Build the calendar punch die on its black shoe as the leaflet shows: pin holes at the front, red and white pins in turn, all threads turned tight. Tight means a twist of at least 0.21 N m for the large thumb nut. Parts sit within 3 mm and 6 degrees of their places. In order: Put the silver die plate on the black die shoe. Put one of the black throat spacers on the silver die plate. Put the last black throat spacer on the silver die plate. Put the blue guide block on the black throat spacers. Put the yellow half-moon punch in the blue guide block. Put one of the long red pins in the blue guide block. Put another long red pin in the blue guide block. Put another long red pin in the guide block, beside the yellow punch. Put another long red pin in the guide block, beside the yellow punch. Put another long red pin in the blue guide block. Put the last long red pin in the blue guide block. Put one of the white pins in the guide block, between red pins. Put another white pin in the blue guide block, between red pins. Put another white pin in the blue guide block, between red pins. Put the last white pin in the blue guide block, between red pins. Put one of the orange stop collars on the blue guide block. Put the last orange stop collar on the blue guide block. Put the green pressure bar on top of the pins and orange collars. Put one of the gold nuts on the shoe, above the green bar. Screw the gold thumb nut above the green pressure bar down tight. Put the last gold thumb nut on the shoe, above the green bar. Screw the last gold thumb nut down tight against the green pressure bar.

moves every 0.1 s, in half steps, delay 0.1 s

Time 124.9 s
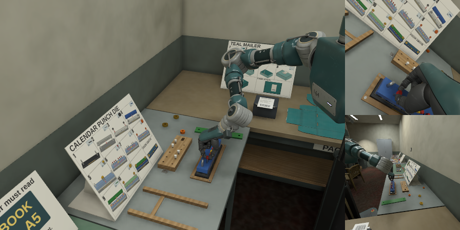C529 R534689503500600500407500536001t515535624i516556625m507545563r490543556l478542551e569616573

R501510497
R504510498
R504510498
R502512499
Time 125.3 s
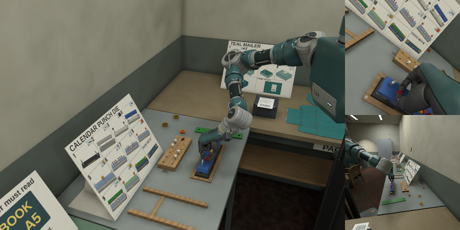C529 R534691503500600500407500536001t515535624i516556625m507545563r490543556l478542551e569617572

R502512499
R502508499
hold
hold
